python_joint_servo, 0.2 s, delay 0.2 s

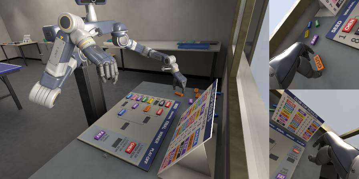R joints 71 71 -35 114 70 -114 21, 400 -350 335, 0 0 -100, 100 -1 0, 17, tips 15 24 124, 15 69 125, 7 43 74, -10 40 66, -22 39 60. L joints 66 62 -96 87 63 -47 -2, 532 258 29, -1 0 -100, -90 43 1, 45, tips 15 -6 125, 15 -88 126, 6 -43 74, -10 -40 66, -21 -39 59. Torso joints 557. Base. Camera 756 -749 546, -47 77 -44, 87 49 -7
right.servo_j([1.232, 1.246, -0.612, 1.996, 1.228, -1.986, 0.361])
right.gripper.move(0.017)
right.move_thumb(0.015, 0.024, 0.124)
right.move_index(0.015, 0.069, 0.125)
right.move_middle(0.007, 0.043, 0.074)
right.move_ring(-0.010, 0.040, 0.066)
right.move_little(-0.022, 0.039, 0.060)
left.servo_j([1.150, 1.074, -1.669, 1.519, 1.098, -0.819, -0.030])
left.gripper.move(0.045)
left.move_thumb(0.015, -0.006, 0.125)
left.move_index(0.015, -0.088, 0.126)
left.move_middle(0.006, -0.043, 0.074)
left.move_ring(-0.010, -0.040, 0.066)
left.move_little(-0.021, -0.039, 0.059)
torso.move(0.557)
base.move(0.000, 0.000, 0.000)

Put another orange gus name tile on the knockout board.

right.move_thumb(0.015, 0.025, 0.124)
right.move_index(0.016, 0.068, 0.125)
right.move_middle(0.007, 0.044, 0.074)
right.move_little(-0.021, 0.040, 0.059)
left.servo_j([1.146, 1.067, -1.670, 1.512, 1.079, -0.813, -0.016])
left.move_thumb(0.015, -0.005, 0.125)
left.move_ring(-0.010, -0.040, 0.065)
